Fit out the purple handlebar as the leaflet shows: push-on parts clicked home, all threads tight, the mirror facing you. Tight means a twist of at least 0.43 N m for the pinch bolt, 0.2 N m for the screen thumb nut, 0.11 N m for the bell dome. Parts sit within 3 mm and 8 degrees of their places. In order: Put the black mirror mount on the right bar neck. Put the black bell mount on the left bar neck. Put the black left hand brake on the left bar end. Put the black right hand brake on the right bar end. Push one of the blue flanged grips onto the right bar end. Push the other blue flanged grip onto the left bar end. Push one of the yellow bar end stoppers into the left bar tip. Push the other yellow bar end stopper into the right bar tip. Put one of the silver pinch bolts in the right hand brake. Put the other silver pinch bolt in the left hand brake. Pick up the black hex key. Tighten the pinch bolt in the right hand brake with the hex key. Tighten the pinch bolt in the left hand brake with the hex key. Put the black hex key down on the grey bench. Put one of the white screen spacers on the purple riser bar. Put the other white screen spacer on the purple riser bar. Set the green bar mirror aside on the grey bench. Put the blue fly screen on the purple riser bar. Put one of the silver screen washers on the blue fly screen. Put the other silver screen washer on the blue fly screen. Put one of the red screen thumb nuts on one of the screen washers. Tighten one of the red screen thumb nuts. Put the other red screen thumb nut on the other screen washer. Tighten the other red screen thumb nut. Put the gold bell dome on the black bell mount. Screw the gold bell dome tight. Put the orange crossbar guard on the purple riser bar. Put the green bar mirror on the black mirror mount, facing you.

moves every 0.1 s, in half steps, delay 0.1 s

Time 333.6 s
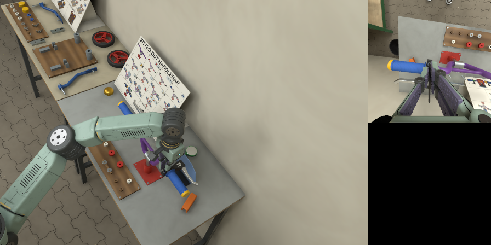C551 R520752401500600500434500575004e437727400

hold
hold
R500500500500510500500
R501500498500518500500
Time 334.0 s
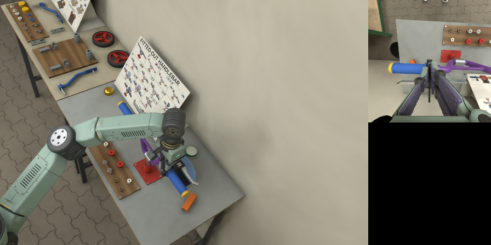C551 R520752401500600500439500579004e438727400

R500500500500514500500
R500500500
hold
hold
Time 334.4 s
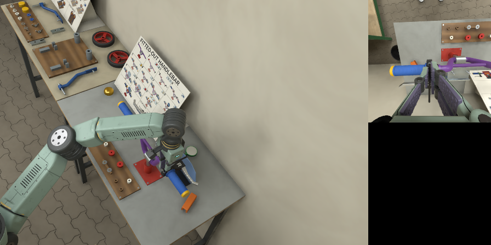C551 R520752401500600500446500584004e438728400

R500500500500510500500
R501500498500518500500
hold
R500500500500504500500
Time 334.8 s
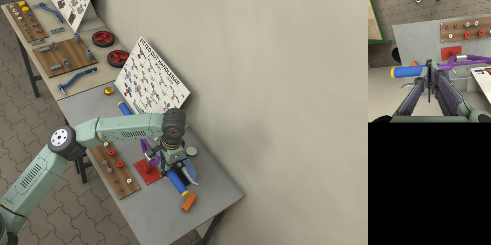C551 R520752401500600500453500588004e438728400

hold
hold
R500500500500510500500
R501500498500518500500
R501500498500514500500
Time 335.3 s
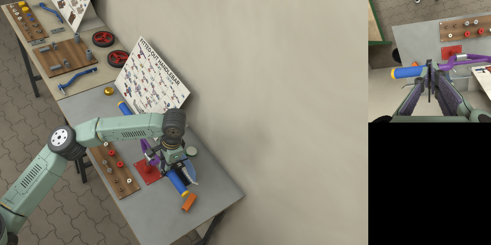C551 R520752401500600500456500590004e438728400

R500500500
hold
hold
R500500500500510500500
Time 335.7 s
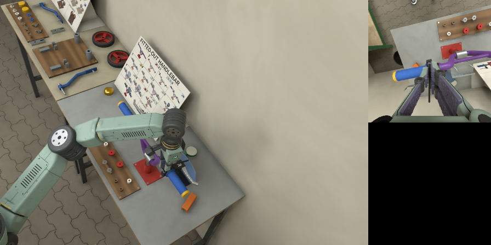C551 R520752401500600500462500592004e438728400

R501500498500518500500
R501500498500514500500
hold
R500500500
